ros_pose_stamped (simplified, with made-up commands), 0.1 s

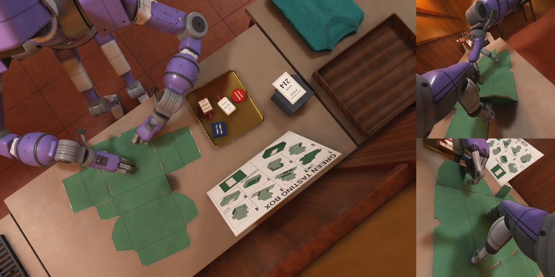R 479 -45 15, 3 2 -100, 66 75 3, 96, tips 16 -12 123, 21 106 124, 4 108 125, -13 107 122. L 440 103 45, 9 -22 -97, -35 91 -24, 29, tips 16 -16 107, 16 -77 107, 6 -43 74, -10 -40 66. Base. Camera 711 245 1179, -14 6 -99, 42 91 0
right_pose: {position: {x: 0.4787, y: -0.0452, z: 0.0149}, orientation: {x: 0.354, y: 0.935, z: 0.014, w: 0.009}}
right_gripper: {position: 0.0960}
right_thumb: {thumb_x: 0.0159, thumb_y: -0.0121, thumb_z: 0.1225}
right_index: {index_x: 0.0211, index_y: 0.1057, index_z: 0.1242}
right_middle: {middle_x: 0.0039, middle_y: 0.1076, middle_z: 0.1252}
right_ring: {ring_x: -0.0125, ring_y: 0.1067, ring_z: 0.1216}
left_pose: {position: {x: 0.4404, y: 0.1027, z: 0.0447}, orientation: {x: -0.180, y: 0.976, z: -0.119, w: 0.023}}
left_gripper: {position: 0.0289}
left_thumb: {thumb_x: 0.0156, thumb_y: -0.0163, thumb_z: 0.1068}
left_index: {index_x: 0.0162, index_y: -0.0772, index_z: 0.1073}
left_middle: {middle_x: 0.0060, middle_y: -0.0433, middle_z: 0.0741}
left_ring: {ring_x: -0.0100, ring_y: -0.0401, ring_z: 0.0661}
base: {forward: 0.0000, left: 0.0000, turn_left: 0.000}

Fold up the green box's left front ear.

right_pose: {position: {x: 0.4752, y: -0.0473, z: 0.0048}, orientation: {x: 0.355, y: 0.935, z: 0.002, w: -0.001}}
right_gripper: {position: 0.0892}
right_thumb: {thumb_x: 0.0179, thumb_y: -0.0081, thumb_z: 0.1235}
right_index: {index_x: 0.0211, index_y: 0.1056, index_z: 0.1243}
right_middle: {middle_x: 0.0048, middle_y: 0.0958, middle_z: 0.1273}
right_ring: {ring_x: -0.0126, ring_y: 0.1067, ring_z: 0.1216}
left_pose: {position: {x: 0.4400, y: 0.0687, z: 0.0477}, orientation: {x: -0.180, y: 0.976, z: -0.120, w: 0.022}}
left_thumb: {thumb_x: 0.0165, thumb_y: -0.0162, thumb_z: 0.1067}
left_middle: {middle_x: 0.0060, middle_y: -0.0434, middle_z: 0.0742}
left_ring: {ring_x: -0.0100, ring_y: -0.0401, ring_z: 0.0662}
